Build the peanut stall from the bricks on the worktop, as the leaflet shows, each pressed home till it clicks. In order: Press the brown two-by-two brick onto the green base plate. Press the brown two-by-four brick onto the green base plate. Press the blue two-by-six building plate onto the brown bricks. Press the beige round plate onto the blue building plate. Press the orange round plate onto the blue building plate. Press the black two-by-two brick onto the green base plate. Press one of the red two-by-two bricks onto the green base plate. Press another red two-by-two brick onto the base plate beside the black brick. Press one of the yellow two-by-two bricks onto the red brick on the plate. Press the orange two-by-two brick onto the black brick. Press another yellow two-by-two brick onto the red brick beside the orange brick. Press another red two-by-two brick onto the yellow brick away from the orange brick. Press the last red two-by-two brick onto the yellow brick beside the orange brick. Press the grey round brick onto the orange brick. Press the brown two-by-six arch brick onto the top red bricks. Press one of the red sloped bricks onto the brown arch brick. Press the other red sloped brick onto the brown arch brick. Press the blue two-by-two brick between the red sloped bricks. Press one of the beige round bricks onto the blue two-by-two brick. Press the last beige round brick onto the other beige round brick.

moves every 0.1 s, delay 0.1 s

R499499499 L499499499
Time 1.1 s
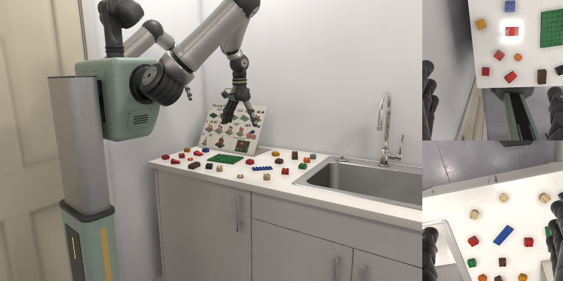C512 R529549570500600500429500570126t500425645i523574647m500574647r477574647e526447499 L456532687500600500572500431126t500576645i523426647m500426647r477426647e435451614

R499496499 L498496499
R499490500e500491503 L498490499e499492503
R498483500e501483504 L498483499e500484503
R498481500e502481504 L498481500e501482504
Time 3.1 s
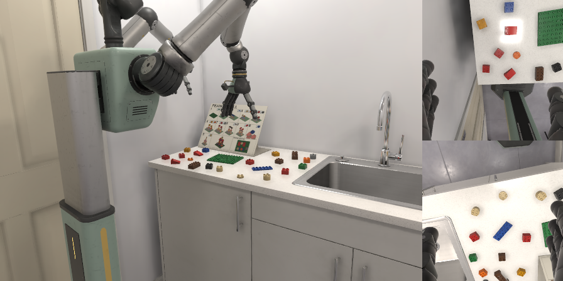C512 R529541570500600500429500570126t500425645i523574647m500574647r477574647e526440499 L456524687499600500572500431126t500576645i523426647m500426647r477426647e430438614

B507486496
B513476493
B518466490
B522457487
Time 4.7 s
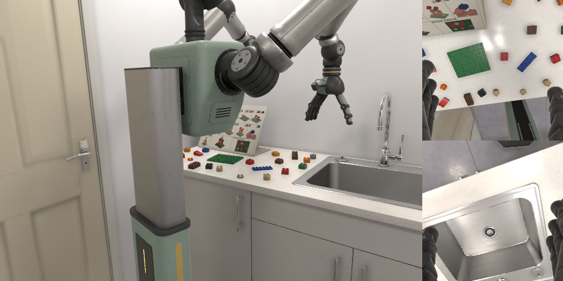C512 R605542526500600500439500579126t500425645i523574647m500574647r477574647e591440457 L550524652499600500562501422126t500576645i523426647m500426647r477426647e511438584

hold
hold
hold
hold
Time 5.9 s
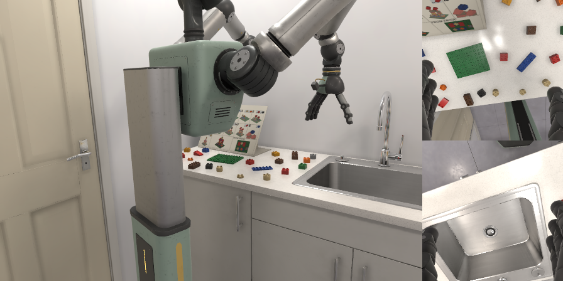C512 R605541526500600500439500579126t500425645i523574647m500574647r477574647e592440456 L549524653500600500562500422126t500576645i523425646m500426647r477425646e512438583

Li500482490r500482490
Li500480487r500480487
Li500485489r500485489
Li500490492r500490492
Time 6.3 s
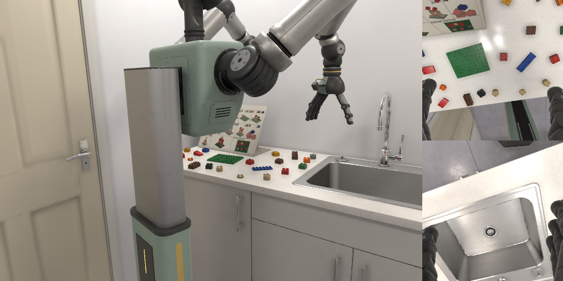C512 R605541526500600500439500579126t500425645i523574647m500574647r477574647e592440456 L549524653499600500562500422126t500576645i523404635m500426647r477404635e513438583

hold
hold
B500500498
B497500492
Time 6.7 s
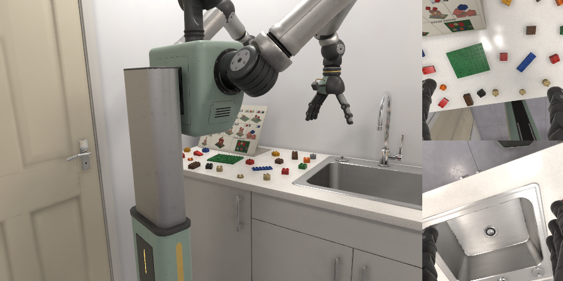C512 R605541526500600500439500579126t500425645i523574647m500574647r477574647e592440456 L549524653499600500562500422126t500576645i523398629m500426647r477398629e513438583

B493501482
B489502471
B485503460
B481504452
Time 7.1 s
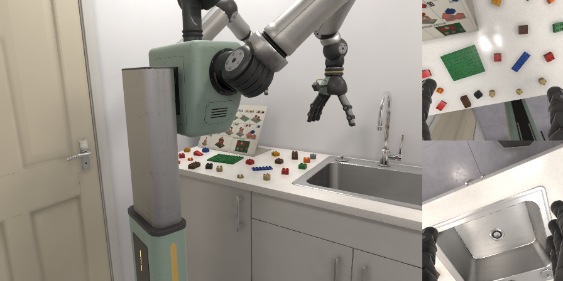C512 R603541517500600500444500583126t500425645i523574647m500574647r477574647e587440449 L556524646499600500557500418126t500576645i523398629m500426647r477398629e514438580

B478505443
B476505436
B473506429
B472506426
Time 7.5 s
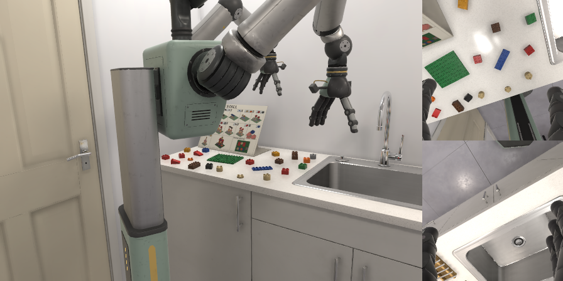C512 R595541489500600500460500592126t500425645i523574647m500574647r477574647e568440428 L571524626499600500542500409126t500576645i523398629m500426647r477398629e519438569

B471507423
B471507422
B470507419
B471507423
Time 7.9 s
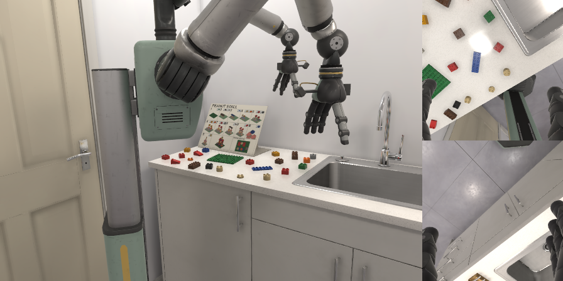C512 R577541457500600500482500598126t500425645i523574647m500574647r477574647e537440404 L586524595499600500519500402126t500576645i523398629m500426647r477398629e521438553

B472507425
B474506430
B476505435
B478504443
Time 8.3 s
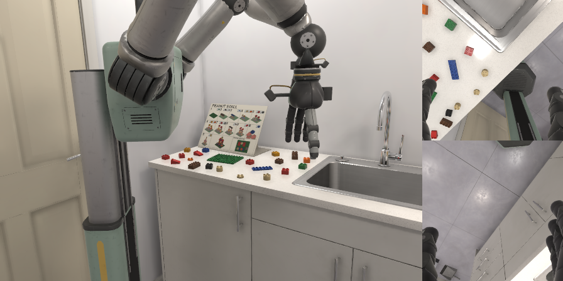C512 R553541431500600500504500600126t500425645i523574647m500574647r477574647e502440388 L593524564499600500497500400126t500576645i523398629m500426647r477398629e521438537

B481504450
B485503459
B489502470
B492501480
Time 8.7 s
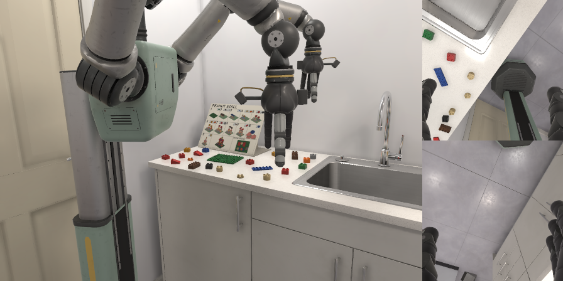C512 R536541418500600500518500598126t500425645i523574647m500574647r477574647e478440382 L593524544500600500483500401126t500576645i523398629m500426647r477398629e518438526

B496501490
hold
hold
hold
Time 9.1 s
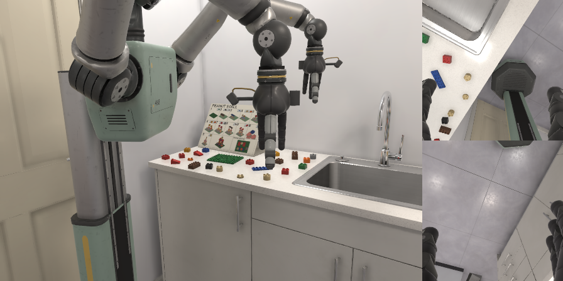C512 R533541416500600500521500598126t500425645i523574647m500574647r477574647e471440381 L593524540499600500480500402126t500576645i523398629m500426647r477398629e517438524

hold
hold
hold
hold
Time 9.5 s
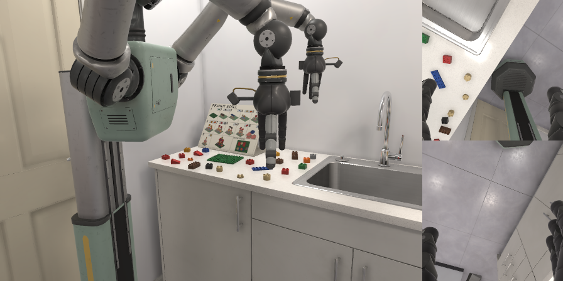C512 R533541416500600500521500598126t500425645i523574647m500574647r477574647e471440381 L593524541499600500481500402126t500576645i523398629m500426647r477398629e517438524

hold
L498508511500497500500t500499500m500501500
L496516521500494500500t500496500m500505500
L495523529500491500500t500492500m500508500
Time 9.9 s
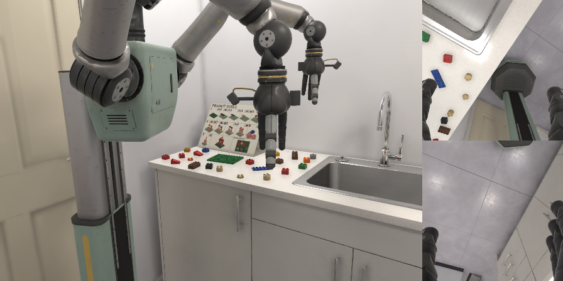C512 R533541416500600500521500598126t500425645i523574647m500574647r477574647e471440381 L593527543499600500483500401126t500575645i523398629m500427647r477398629e518439524

L495527534500490500500t500490500m500510500
L494529536500489499500t500489500m500510500
L494530536501489499500t500491500m500510500
L495529535501489500500t500493500m500510500
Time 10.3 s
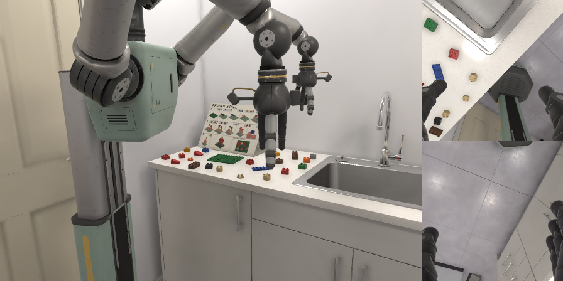C512 R533541416500600500521500598126t500425645i523574647m500574647r477574647e471440381 L591539558500600500499500400106t500563646i523398629m500439647r477398629e522442526

L495529535500489500500t500494500m500511500e516512517
L494530536500489500500t500494499m500511500e515513519
L494529535501490500500t500493499m500511500e515514518
L494529535501489499500t500493499m500511500
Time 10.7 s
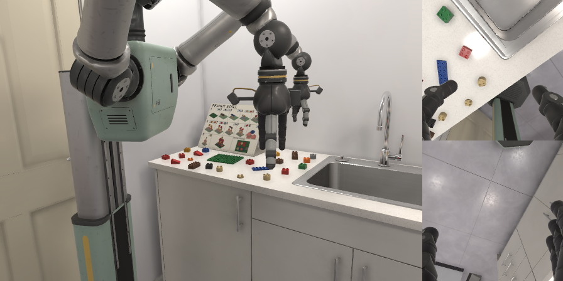C512 R533541416500600500521500598126t500425645i523574647m500574647r477574647e471440381 L589552573499600501515501401086t500556645i523398629m500452647r477398629e529448532

L495528534501489499500t500492500m500512500
L494529535500489500500t500491500m500511500
L495529535500489500500t500491500m500505500
L495529535501489500500t500491500m500504500
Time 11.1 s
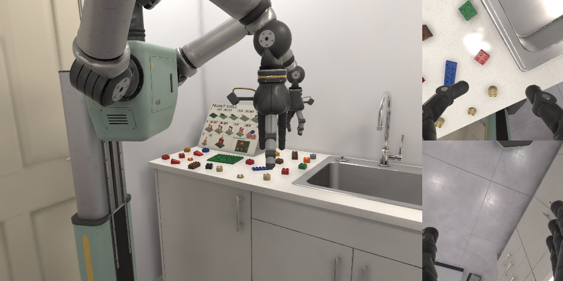C512 R533541416500600500521500598126t500425645i523574647m500574647r477574647e471440381 L588565588499600501531501405064t500547645i523398629m500465647r477398629e535454541

L495529535501489500500t500491500
L494529535500489499500t500491500
L494529534500490499500t500497500i500501500m500507499r500501500
L494529535501489500500t500489498i500504504m500519495r500504504e506522532
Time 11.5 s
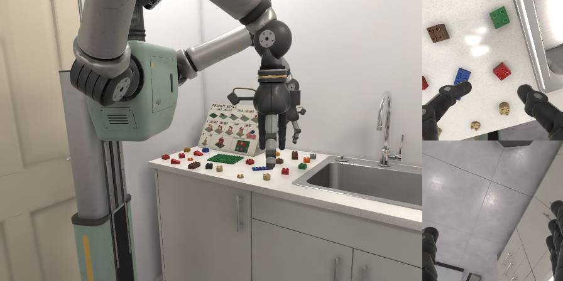C512 R533541416500600500521500598126t500425645i523574647m500574647r477574647e471440381 L586578603499600501546501411052t500538645i523398629m500468647r477398629e540463553

L495529535501489500500t500498500i500499500m500499500r500499500
L495529534501489499500t500498500e505529530
L494529535501489500500e504534528
L495529534500489500500e501534530
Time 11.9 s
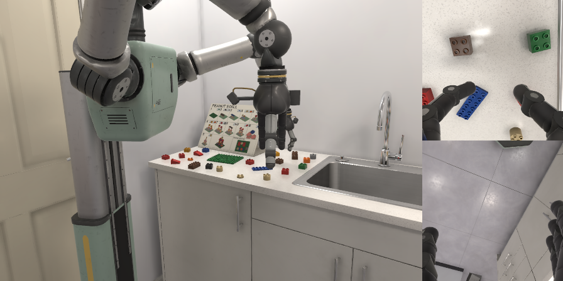C512 R533541417500600500521500598126t500425645i523574647m500574647r477574647e471440381 L584591618498600502560503420046t500534645i523399630m500471646r477399630e542474566

L495528533500490499500e499536530
L495522526501492499500i500498498r500498498e498528522
L496514517501494500500e498520514
L498506508e499512508
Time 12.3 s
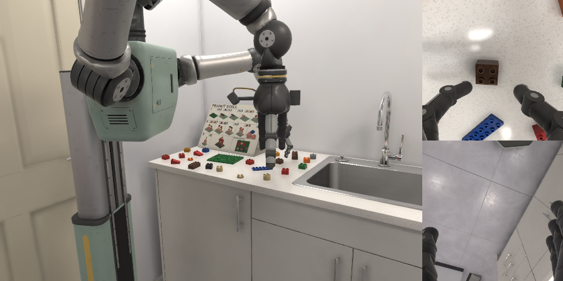C512 R533541417500600500521500598126t500425645i523574647m500574647r477574647e471440381 L582602632497600502571503429048t500534645i523399631m500468647r477399631e542487578

Le499507504
L499498498
hold
L499499499t500498500i500498498m500502500r500498498
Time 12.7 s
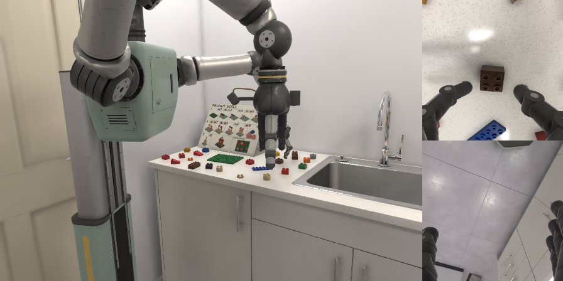C512 R533541417500600500521500598126t500425645i523574647m500574647r477574647e471440381 L582603633498600502572503430048t500534645i523399631m500468647r477399631e542490580

L498505500500499499500t500495500m500505500e501511499
L497511500m500505500e500517500
L498512500500499500500t500495500m500505500e501515502
L499508499t500495500m500505500
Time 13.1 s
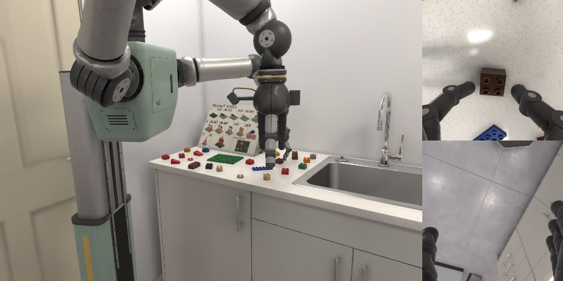C512 R533541417500600500521500598126t500425645i523574647m500574647r477574647e471440381 L582606633498600502572503431040t500531645i523400631m500472647r477400631e542493580

L498505499t500495500m500505500
Lt500495500m500505500
Lt500495500m500505500
L499499499t500495500m500505500
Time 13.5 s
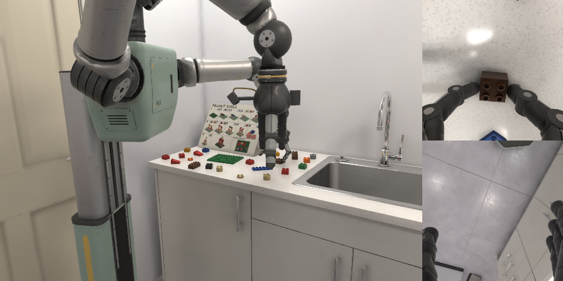C512 R533541417500600500521500598126t500425645i523574647m500574647r477574647e471440381 L582609633498600502573503431030t500525645i523400631m500478647r477400631e542496580

Lt500495498i500498498m500509497r500498498
Lt500485494i500501501m500524489r500501501
Lt500476489i500504503m500537480r500504503
Lt500473488i500506505m500539478r500506505
L498498499t500473488i500507505m500539478r500507505
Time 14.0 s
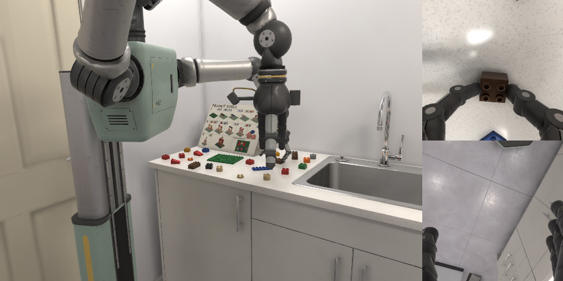C512 R533541417500600500521500598126t500425645i523574647m500574647r477574647e471440381 L582609633498600502573503431025t500523644i523402633m500480646r477402633e542496580

L497497499i500506505r500506505
Li500506504r500506504
Li500506504r500506504
hold
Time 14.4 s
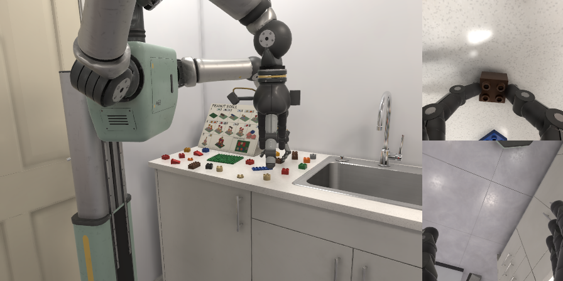C512 R533541417500600500521500598126t500425645i523574647m500574647r477574647e471440381 L582609633498600502573503431025t500523644i523409639m500480646r477409639e542496580

Li500504502r500504502
L493494500
L482486502500498500500i500503501r500503501
L468482505500497499500i500504502r500504502
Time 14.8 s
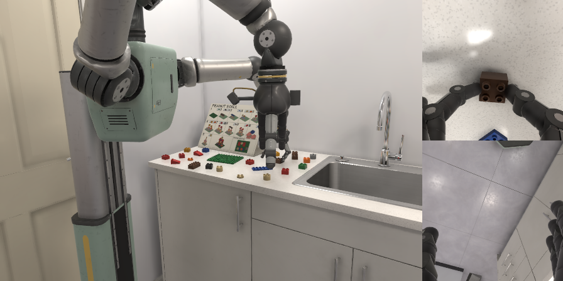C512 R533541417500600500521500598126t500425645i523574647m500574647r477574647e471440381 L581608633498600502573503431025t500523644i523415642m500480646r477415642e542495580

L455484508500496499500i500505502r500505502
L448488509500495500500
L445491510500494500500i500504502r500504502
L447493509499495500500
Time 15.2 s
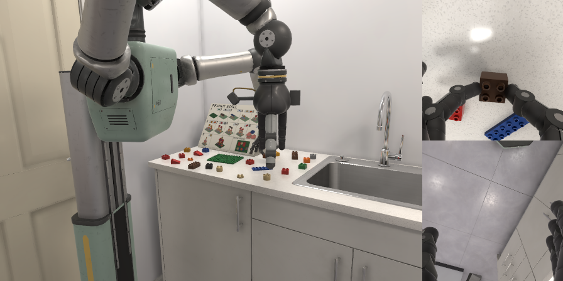C512 R533541417500600500521500598126t500425645i523574647m500574647r477574647e471440381 L564602637499600502577502436025t500523644i523420644m500480646r477420644e543487576

L447494510499495500500e497493507
L447495510500495500500e496494510
L445496510500495501500e495497513
L446498510500495501500
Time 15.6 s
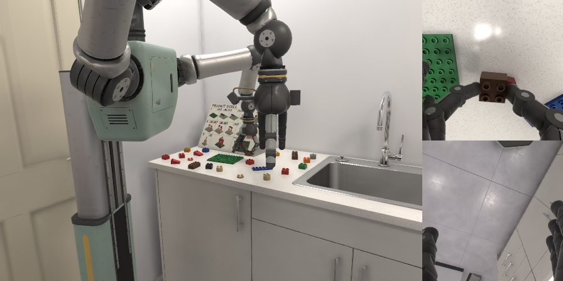C512 R533541417500600500521500598126t500425645i523574647m500574647r477574647e471440381 L541599641499600502581502442025t500523644i523422645m500480646r477422645e542484578

L446500510499494500500
L454504509500495500500
L467508506500497500500
L481508503
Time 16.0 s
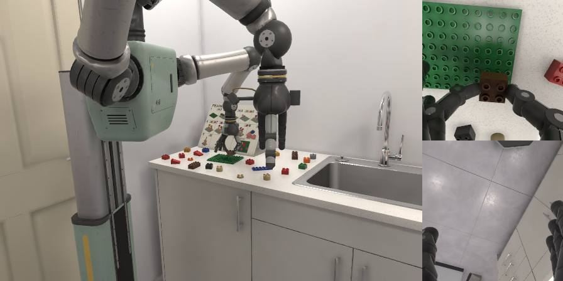C512 R533541417500600500521500598126t500425645i523574647m500574647r477574647e471440381 L519600646499600501586502448025t500523644i523422645m500480646r477422645e539486586

L493505500
L498502499
hold
hold
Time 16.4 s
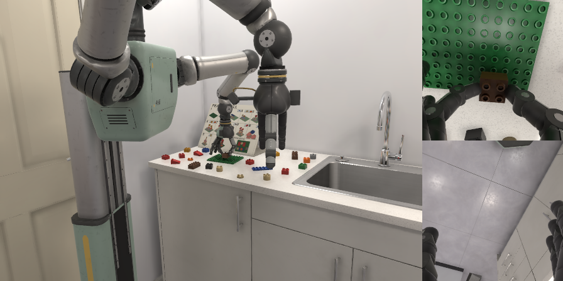C512 R533541417500600500521500598126t500425645i523574647m500574647r477574647e471440381 L515603647499600501586502449025t500522644i523422645m500480646r477422645e538488589

hold
L497498502
L496498504
L496498503
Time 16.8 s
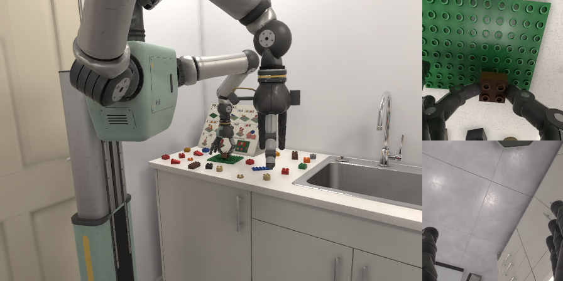C512 R533541417500600500521500598126t500425645i523574647m500574647r477574647e471440381 L514602647498600501586502449025t500523644i523422645m500480646r477422645e538488589

L496498502
L497498501
L498499500
hold
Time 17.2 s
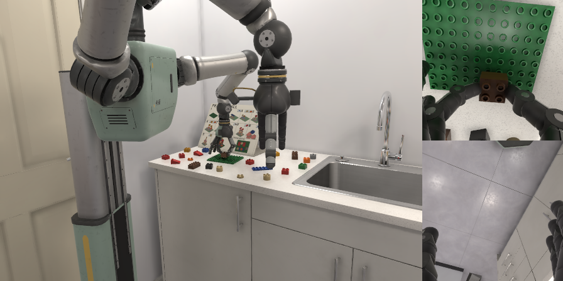C512 R533541417500600500521500598126t500425645i523574647m500574647r477574647e471440381 L513602648499600501586502449025t500523644i523422645m500480646r477422645e537488591

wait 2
L498505500501500501500
L498510500
L499508499
L499504500
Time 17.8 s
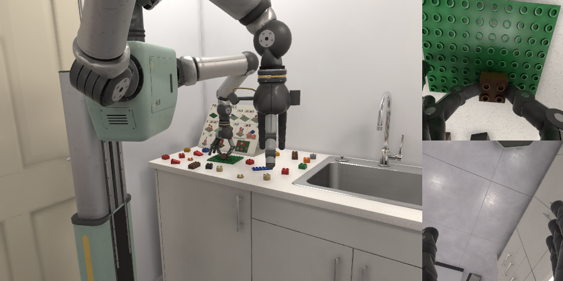C512 R533541417500600500521500598126t500425645i523574647m500574647r477574647e471440381 L513605649497600502586503449025t500523644i523422645m500480646r477422645e537490591

L499503500
L499503499
L499505498
L499508499
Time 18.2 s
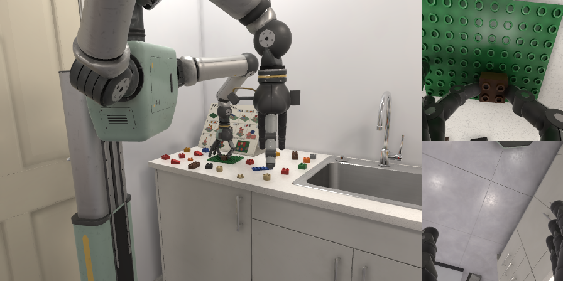C512 R533541417500600500521500598126t500425645i523574647m500574647r477574647e471440381 L513606649498600502586503449025t500522644i523422645m500480646r477422645e537491591

L499510499
L499511499500500501500
L499511499
L499510499
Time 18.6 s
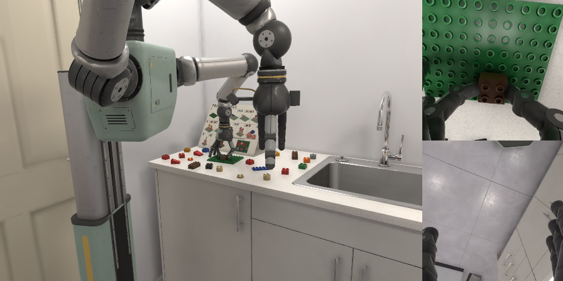C512 R533541416500600500521500598126t500425645i523574647m500574647r477574647e472440381 L513607649498600503586504449024t500521643i523422645m500479645r477422645e537492591

L499507499499500500500
L499505499
L498505499
L498505499499500500500
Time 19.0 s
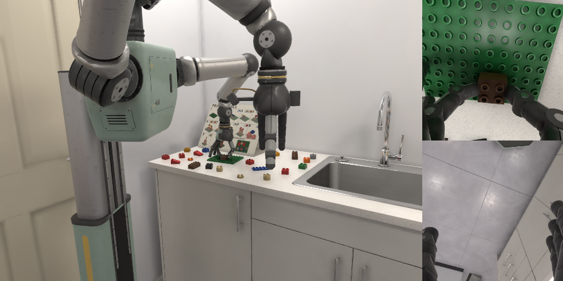C512 R533541416500600500521500598126t500425645i523574647m500574647r477574647e472440381 L513607649497600503586504449024t500521643i523422645m500479645r477422645e538492591

hold
hold
L499500499
L499497499
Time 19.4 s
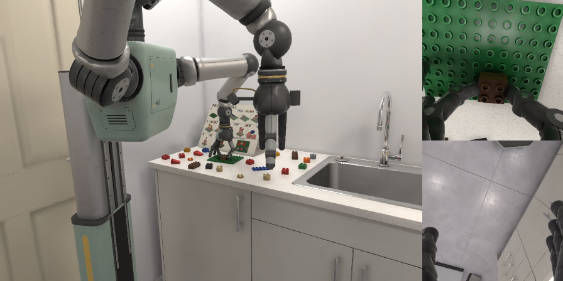C512 R533541416500600500521500598126t500425645i523574647m500574647r477574647e471440381 L513606649497600502586504449024t500521643i523422645m500479645r477422645e537492591

L499497499
L499497499501501500500
L500499498
L499500498501500500500
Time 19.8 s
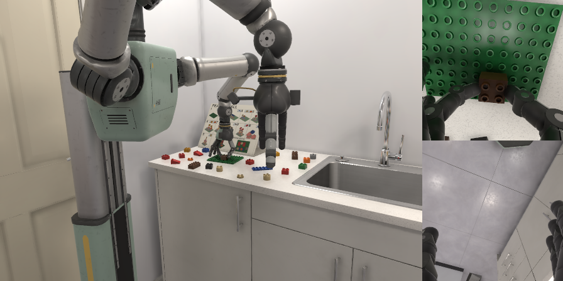C512 R533541417500600500521500598126t500425645i523574647m500574647r477574647e471440381 L513606649497600503585504448025t500522643i523422645m500479645r477422645e538491590

L499501499
L499502500
L499502500e498498503
L498502500e499498502
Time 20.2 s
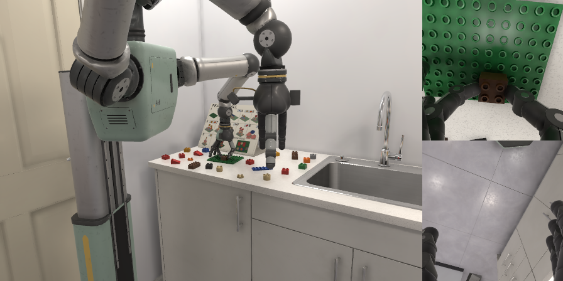C512 R533541417500600500521500598126t500425645i523574647m500574647r477574647e471440381 L513607648497600503586504449025t500522643i523422645m500479645r477422645e538492590

hold
hold
L499502500
hold
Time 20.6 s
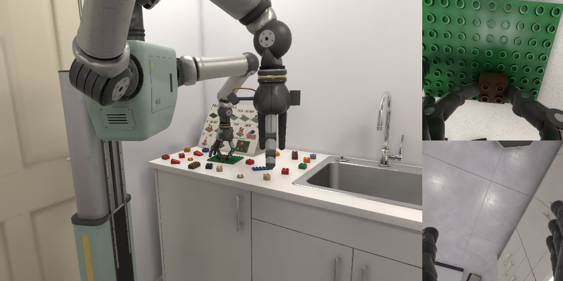C512 R533541416500600500521500598126t500425645i523574647m500574647r477574647e472440381 L513607648497600503586504449025t500522643i523422645m500479645r477422645e538491590

hold
L499505500
L499508500
L499509500
L499508500501500501500
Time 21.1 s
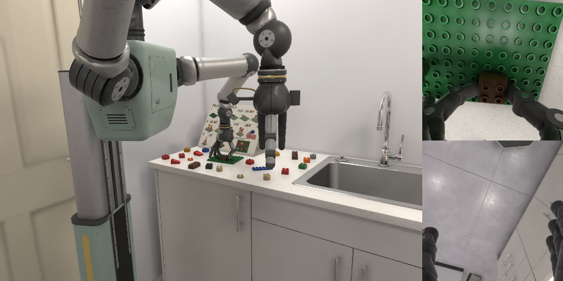C512 R533541416500600500521500598126t500425645i523574647m500574647r477574647e472440381 L513608648497600503586504449025t500522643i523422645m500479645r477422645e538492590

hold
hold
L498505500499500500500
L498503500
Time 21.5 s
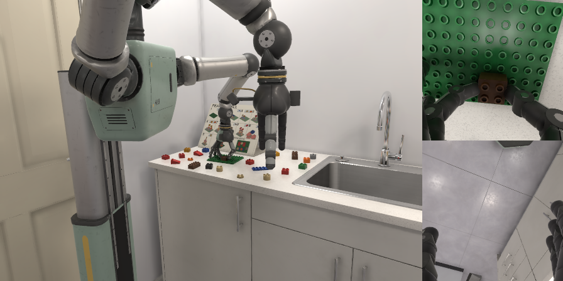C512 R533541416500600500521500598126t500425645i523574647m500574647r477574647e472440381 L513608648496600504586505448024t500521643i523422645m500479645r477422645e538492590

L498502500499500500500
hold
hold
Lt500481493m500531486
L498501500t500493498m500512497
